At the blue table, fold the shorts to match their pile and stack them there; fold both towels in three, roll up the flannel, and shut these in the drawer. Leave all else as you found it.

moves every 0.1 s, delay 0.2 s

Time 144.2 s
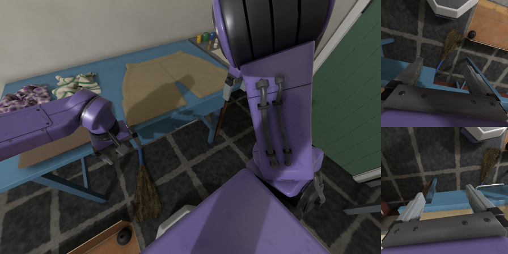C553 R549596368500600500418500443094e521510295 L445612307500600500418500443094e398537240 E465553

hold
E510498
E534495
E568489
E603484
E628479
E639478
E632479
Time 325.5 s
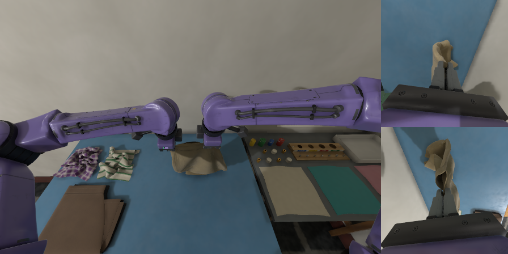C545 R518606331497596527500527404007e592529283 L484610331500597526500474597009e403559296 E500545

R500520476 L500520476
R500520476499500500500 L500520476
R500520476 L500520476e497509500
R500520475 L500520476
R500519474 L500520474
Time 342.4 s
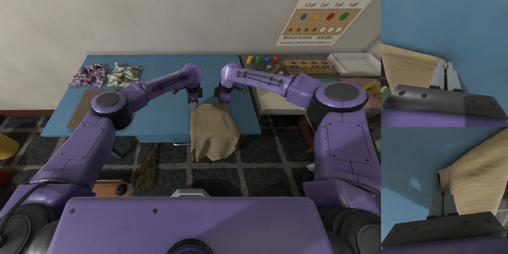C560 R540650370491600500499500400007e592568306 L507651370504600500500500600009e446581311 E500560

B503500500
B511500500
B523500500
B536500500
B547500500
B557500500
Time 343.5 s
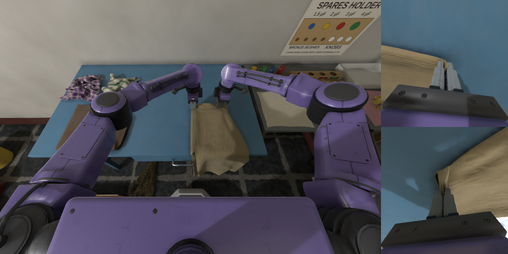C560 R540650370491600500499500400007e592568306 L507651370504600500500500600009e446581312 E500560

B562500500
B554500500
B545500500
B533500500
B520500500
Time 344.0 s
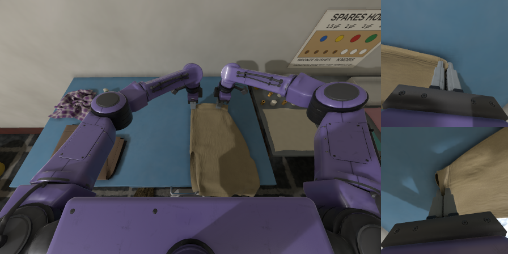C560 R540650370491600500499500400007e592568305 L507651370504600500500500600009e446581311 E500560

hold
hold
hold
hold
hold
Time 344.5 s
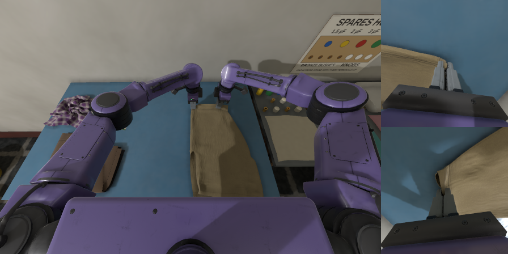C560 R540650370491600500499500400007e592568305 L507651370504600500500500600009e446581311 E500560

hold
hold
hold
R500500506 L500501506
R500502514 L500502514
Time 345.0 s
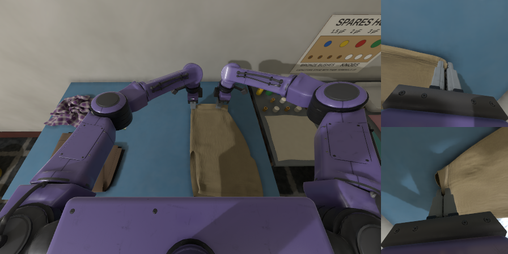C560 R540650370491600500499500400007e592568305 L507651370504600500500500600009e446581311 E500560

R500503519 L500504520
R500503521 L501504521
R501503520 L501503520
R500502519 L501502517
R500502513 L500501510e546503484
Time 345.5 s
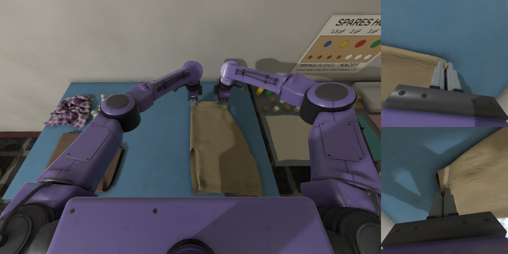C560 R540651375491600500499500400007e588570307 L507652376504600500500500600009e454582310 E500560

R500501507
hold
hold
hold
L500500500
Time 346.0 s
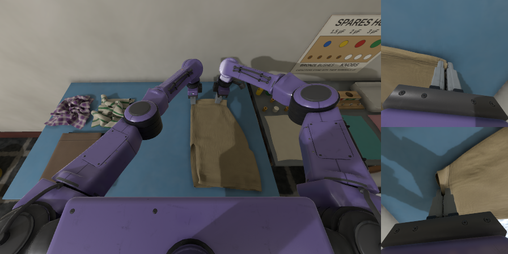C560 R540652380491600500499500400007e582573309 L507653380504600500500500600009e469583305 E500560

R500501501501500500500 L500500501501500501500
R500504501505500500500 L500503504505500501500
R500507502509500499500 L500506504509500501500e454501515
R500509502511500499505 L499509503512501500510
R499507503510500500500 L499507502510501499503
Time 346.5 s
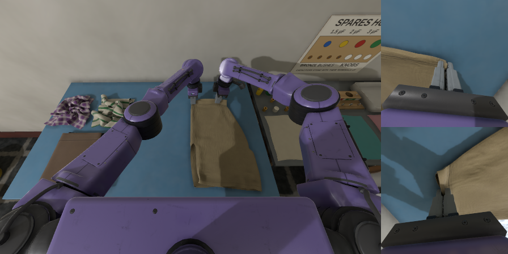C560 R540652380491600502499502400007e583572309 L507653380503600502500498600009e468584306 E500560

R499504504508500501512 L499504503507500499515
R500501505506500501500 L500500505505500499500
R500499506505500500512 L500499506505500500523
R500498506505500500500 L500499506505500500500
R499497506505500500500 L500498506505500500500
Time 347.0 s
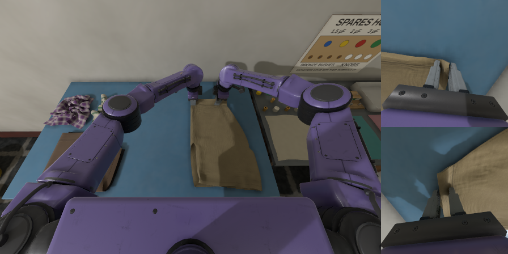C560 R540654382491598515499515401023e587571307 L507655382503599515501485599024e453583310 E500560

R500490503504500500500 L500490503
R501480499e508490497 L500479499502500500500
R500471496e510487496 L500469496
R500469493500501500503 L500467493
R504476488499506500500 L499475488499494499500
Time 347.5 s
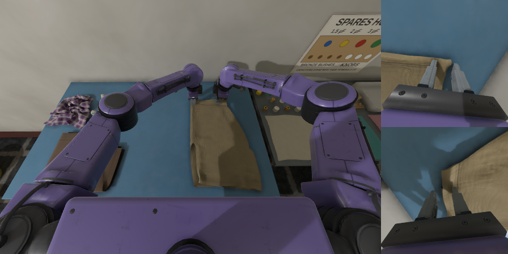C560 R540652384492597521499521402035e589569307 L507652384503598521501479598035e450581311 E500560

R510486481498512501500 L498486481498487499504e483491502
R514494476497518501500 L497494476497482498500
R515496473497520502503 L498496473497480498500
R516497472496521501500 L497496473497480498500
R516497472496520501500 L497496472497480499503
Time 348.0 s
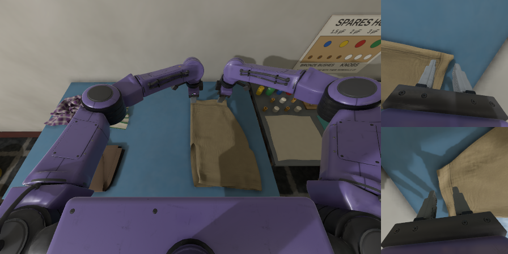C560 R543643378493598521488520403038e595562304 L506643378502598520489480597039e443575312 E500560

R516497473496520501500 L497497472497480499500
R515497473497520501504e517490487 L497497472497480498500
R516497473497520501500e518492486 L497497473497479498500
R515496473497520501500 L497497473497479498504e489492499
R515496473496520501500 L498496473497479498500
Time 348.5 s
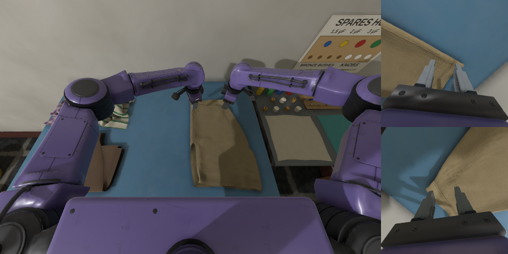C560 R549641366497598518459515410045e603556298 L505641366499599517461484591042e437569312 E500560

R515496473496521502503 L497497473497480498500
R515497473496521501500 L497496472497480498500
R516497472497521501500 L497497472497480499504
R515497472497520501500 L498496472497480499500e493489498
R515497472497520501504 L498497473497480499500e493491498
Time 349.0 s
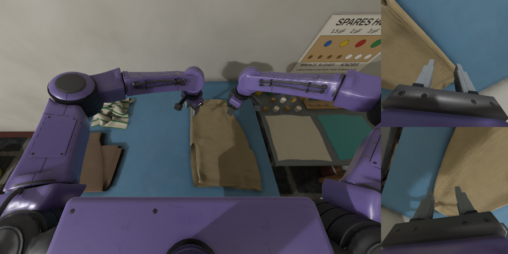C560 R556640355500599514433510426048e610552292 L504640355498599513435489575046e432564312 E500560

R515497473496520501500 L498496473497480498500
R515497473496520501500e517499481 L497497473497480498504
R515497473496520501500e516500481 L498497472497480498500
R515496473497520501504 L498497473497480498500
R515496472497520501500 L498496472497480498500
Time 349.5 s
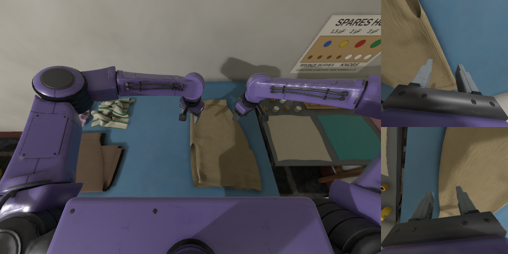C560 R561639344501600510416506446052e616550284 L503639344497600509417493555054e429560311 E500560

R515496473497520501500 L498496473497480498504
R515497472497520501500 L498497472497480499500e493488496
R515497473496520501504 L498497473497480499500e494489496
R515497473496521501500 L498497473497479499500e493490496
R514497474497520501500 L498496474498480498500e494490496
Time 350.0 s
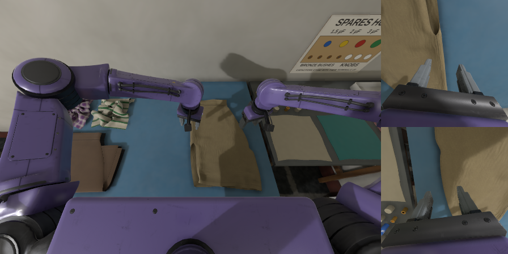C560 R569637331501600505403502476056e623550275 L502637332498600504403497526058e426554309 E500560

R510497481498514501500 L498498481498486499500
L499499489
R501499497499502500500 L500500497499498500500
L500500500
hold
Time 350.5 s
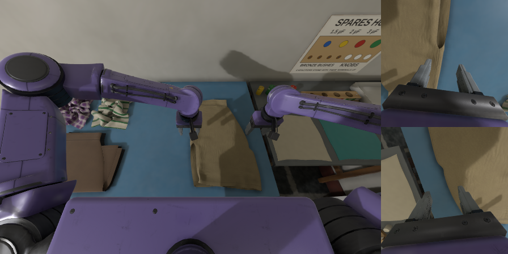C560 R574636322500600501400500500060e629553265 L501636322500600501400500501058e424551308 E500560

R499502500500500500504 L500501500500500500493
R493511498500500502500 L504510499500500497500
R486523498500500505504 L508522498500500494491
R480533497500500507500 L511532497500500492500e497525505
R478535498500500507500 L511534498500500491500
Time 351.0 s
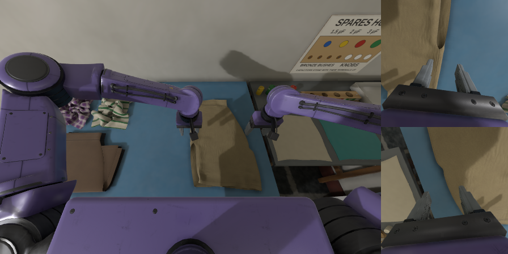C560 R573637322500600500400500501064e628552266 L501637322500600500400500501051e424551308 E500560

R484529498500500505500 L508529498
R491520498500500503500 L504520499500500496500
R498513499 L501514499
R500511499 L501511499
R500511500e500506503 L500511500
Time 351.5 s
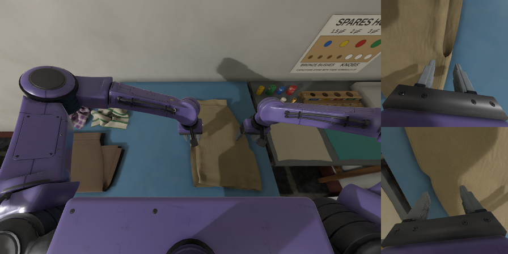C560 R566649321492600500400492501068e626555272 L505649321510600500400510501042e424560309 E500560

R500511500 L500511500
R500511500 L500511500
R500511500 L500511500
hold
R500504500 L500504500
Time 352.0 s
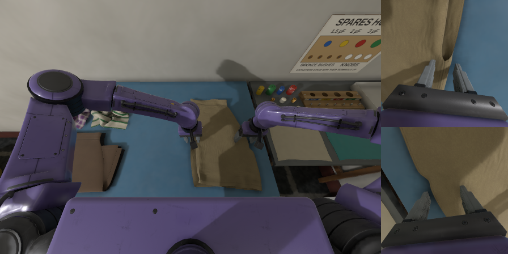C560 R566654321492600500400492501068e626557274 L505654321511599500401511501042e425562310 E500560

hold
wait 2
R500500500
R500501500 L500501500
R499503500 L500502500
R499503500 L500503500
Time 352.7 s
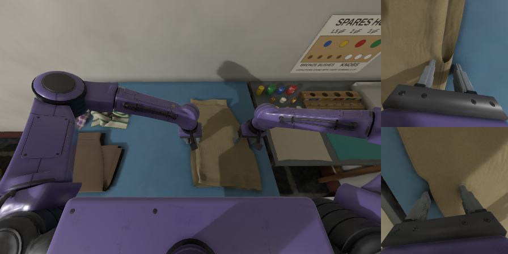C560 R566656321491600500400491501068e625557275 L505656321511599500401511501042e425564310 E500560

R499504500 L500503500
R500503500 L500504500
R500503500
R500503500 L500504500
R499503500500500500491 L501503500500500500495
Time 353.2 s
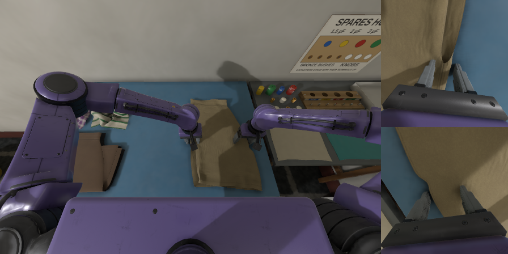C560 R566657321492600500400492501068e625557276 L505657321511599500401511501042e426564311 E500560

R498503500 L502504500
R495502500500500501491 L503504500500500500494
R494502500 L503503500
R494502500500500501490 L503503500500500500494
R494502500 L504502500
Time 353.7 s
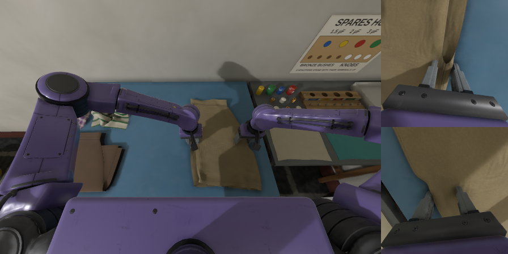C560 R565658321492600500400492501052e624557277 L506658321510599500401510501033e426564311 E500560

R494502500500500501490 L503502500500500500490
R494502501500499501490 L503502500499500500490
R495502501500500500490 L503503500499500500496
R495502501500500500490 L503503500
R496502500500500499492 L503503500500500500492
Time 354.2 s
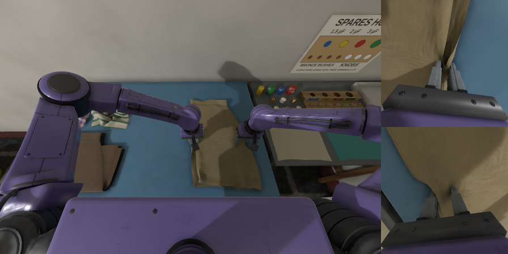C560 R563657321491600500400491501023e623557278 L507657321511599500401511501017e427564311 E500560

R495502500 L503502500500500500492
R495502500499500500492 L503503500
R495503501 L503503500
R495502501499500500493 L504503500500500501494
R495502500500500500493 L504502500
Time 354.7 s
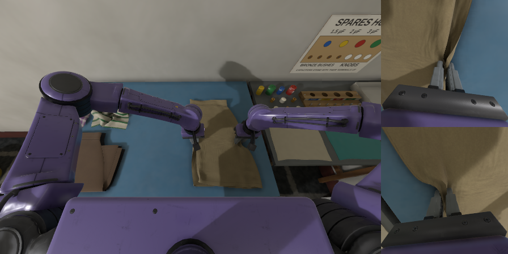C560 R560657321491600500400491501013e622556280 L508657321511599500401511501012e428564311 E500560

R496503500500500500494 L503503500500500500495
R497503500 L502503500499500500495
L501503500499500500495
R499502500
hold
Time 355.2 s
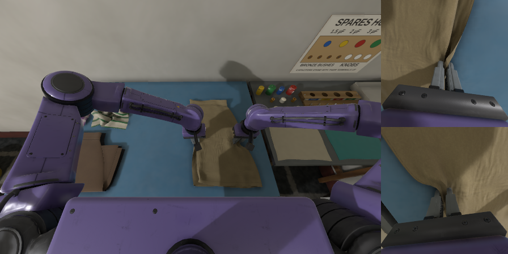C560 R559657321491600500400491501013e621555281 L509657321511599500401511501009e429564312 E500560

L501502500500500500500
hold
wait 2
R501494500 L500495500
R501486500500500499500 L500486500500500501500
R501478500 L500479501
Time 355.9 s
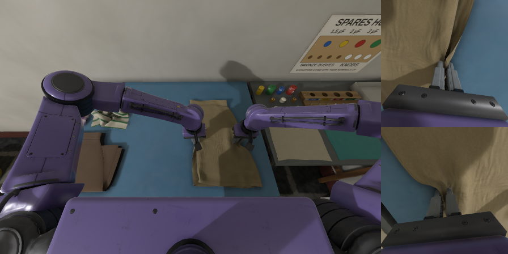C560 R559657321491600500400491501013e621555281 L509657321511599500401511501009e430564312 E500560

R500475500 L500475500500500502500
R500474500500500499500 L499474500e497485497
R500474500 L499474500e496486497
R501474501 L499475500499500501490e496488497
R501474500499500499500 L499475500e498487497
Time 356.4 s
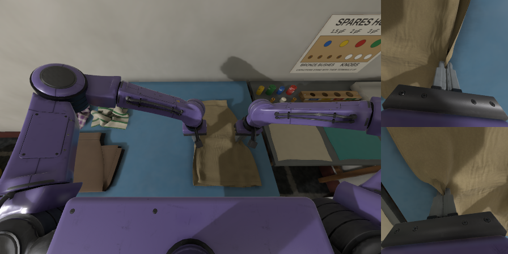C560 R559649321492600500400492501005e622552278 L509649321509600500400509501005e429558310 E500560

R501475500 L499475500500500502500e500487497
R500475500500500499500 L499475500
R500475500500500499500e502494492 L499475500500500502500
R500475500e502494492 L499475500
R501475500500500499500e502494492 L499475500500500502500
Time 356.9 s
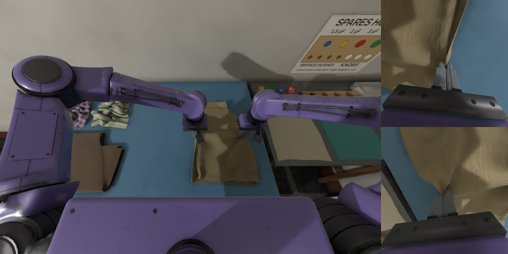C560 R559638321493600500400493501005e623548274 L509638321507600500400507501004e428553309 E500560

R501476500500499499500e501492493 L500476500
R501483500e500493495 L500483500
Re499497499
R500498500500500499500
hold
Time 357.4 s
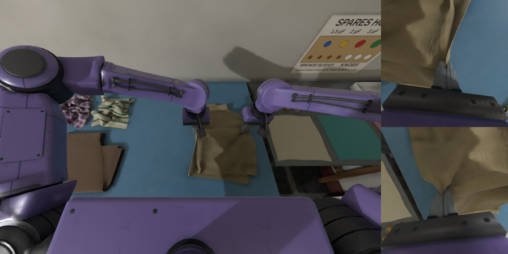C560 R559628321494600500400494500005e624545271 L509629321505600500400505501004e427547307 E500560

hold
hold
hold
hold
hold
R500509500 L499502500
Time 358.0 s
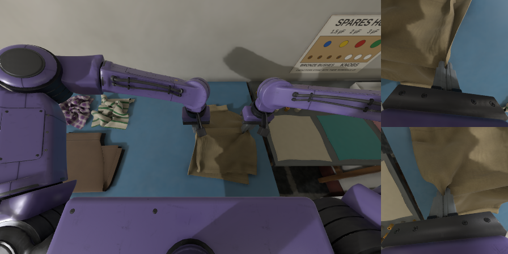C560 R559628321495600500400495500005e623545271 L509628321505600500400505501004e427547307 E500560

R500518499 L499505499
R501526499 L499507499
R501527499 L499508499
R501527500e498510509 L499508500
R501526499500500500512e499511508 L499508499
R503519500
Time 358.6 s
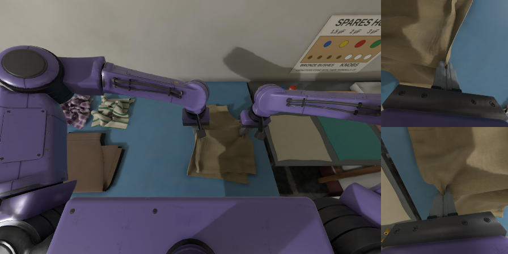C560 R560635321495600500400495500005e623546273 L509630321505600500400505501004e427548307 E500560

R506510500500500500523 L500502500
R508502500
R508500499500500500517
R508499500
R508498500
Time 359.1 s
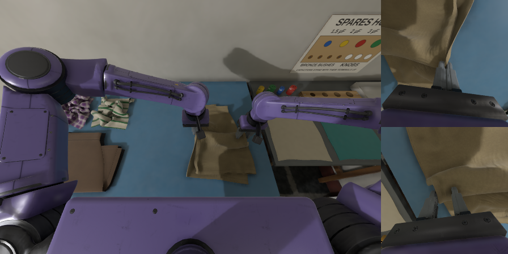C560 R561642321495600500400495500033e623549275 L509632321505600500400505501004e428548308 E500560

R509490501
R511481500
R512473500
R512472499500499500503
R509481500501494501500
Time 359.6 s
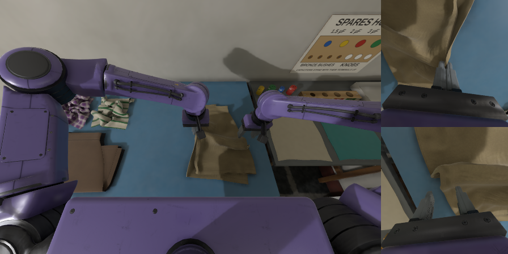C560 R565639321495600500400495500050e625550270 L509632321505600500400505501004e428548308 E500560

R506491500503487502500e509512486
R504499501504482503500e509516488
R504501500504480503505e509515487
R504501500504480503500e507515489
R504501500504480503500
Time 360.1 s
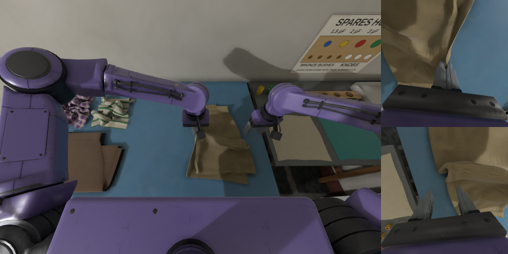C560 R569632321493600502401493489053e630553263 L509632321505600500400505501004e428548308 E500560

R503501501504480503500
R504501501504480502505
R503501500504481502500
R503501500504481503503
R503501500504480503500
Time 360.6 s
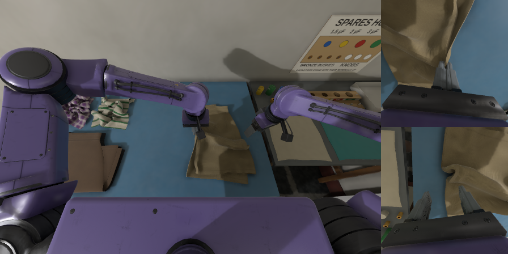C560 R570633321487599505409490459063e632559258 L509632321505600500400505501004e428549308 E500560

R504500500504480503503
R504500500504480503500
R503501500504480503500
R503501500504480503500
R503501500504480503505
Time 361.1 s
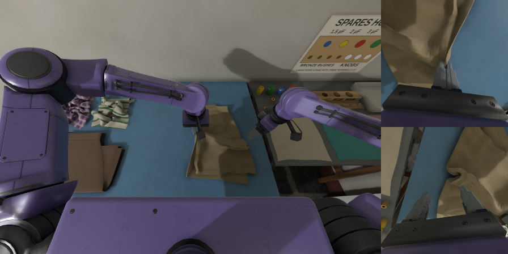C560 R572633321482598506425490434069e634563254 L509632321505600500400505501004e428549308 E500560

R503501499504481503500
R503501499504480503503
R503501499504480503500
R503500500504480503500
R504500500504481503500
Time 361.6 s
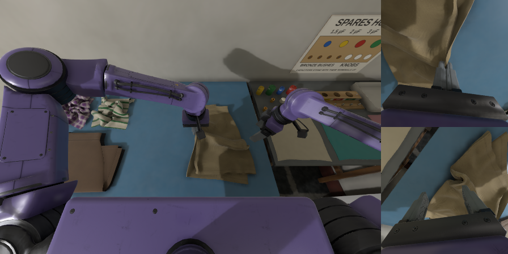C560 R573634321475597506448492415077e635567250 L509632321505600500400505501004e428549308 E500560

R504501500504481503505
R503501499504480503500
R503501499504480503503
R503500499504480503500
R503500499504481503500
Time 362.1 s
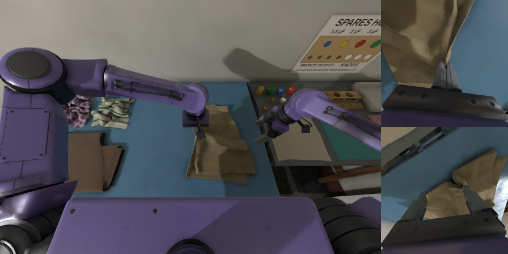C560 R575634321470595503476496403082e635569248 L509632321505600500400505501004e428549308 E500560

R502500500503487502500
hold
hold
hold
R499499501 L500508498
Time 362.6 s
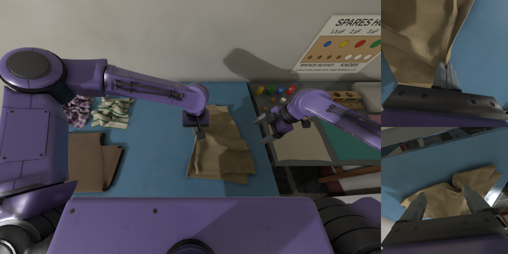C560 R576634321466594500499500400085e635569248 L509632321505600500400505501004e428549308 E500560

R498499502 L500515496
R497499503 L499522493e502513504
R497499504 L499523494
R497498504 L499524493
R497498504 L500523494
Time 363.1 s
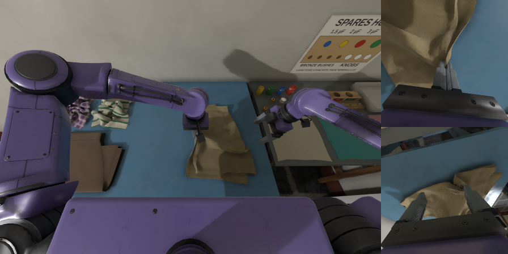C560 R575634321466594500499500400085e635569249 L508637320505600500400505501004e428550308 E500560

R497498504 L500523493
R497499504 L500523493
R497499504 L500523493e502513503
R497499505 L499522494500500500510
R496499506 L498515496500500500509
